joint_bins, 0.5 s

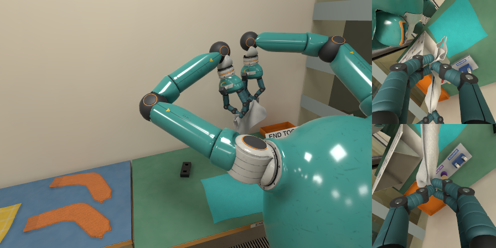R joints 133 35 -83 74 124 -102 24, 438 8 1170, -7 -7 -100, 71 70 -10, 0, tips 0 -5 142, 12 4 145, -12 5 145. L joints 107 70 -50 114 -46 101 125, 312 132 1172, -23 -22 -95, 69 65 -32, 0, tips 0 4 141, 12 -8 145, -12 -8 145. Torso joints 460. Base. Camera -378 467 1535, 88 -16 -46, -23 -97 -10

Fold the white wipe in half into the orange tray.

128 128 128 129 128 128 129 0 128 128 128 128 128 128 128 128 128 128 129 129 129 129 128 128 0 128 128 128 128 128 128 128 128 128 128 144 92 128
